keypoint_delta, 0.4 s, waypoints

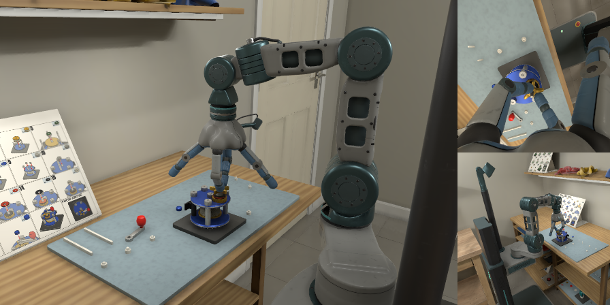R -7 377 875, 0 100 0, -23 0 -97, 9, tips 0 -14 156, 121 0 141, 0 14 156, -122 0 140. Base. Camera 507, 1 32 95, 100 -2 0

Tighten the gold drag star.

R496501497513501479489501519t500502499i489500509m500496498r509500507 B500500500
